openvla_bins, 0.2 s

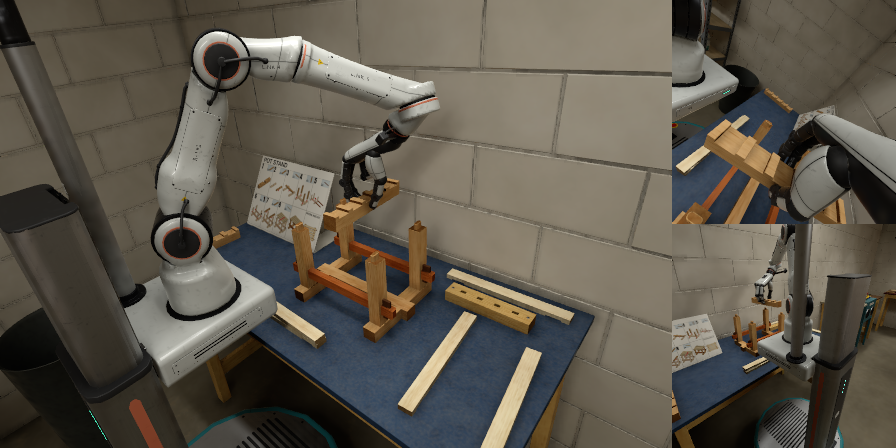R 74 -64 1067, 5 89 46, -76 -26 59, 34, tips 21 40 176, 34 94 177, 8 95 177, -15 60 80, -31 60 72. Base. Camera 804, -10 -87 -47

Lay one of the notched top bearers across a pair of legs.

154 138 113 130 134 127 36 128 128 128 128 128 128 128 128 128 128 128 128 128 128 128 128 128 128
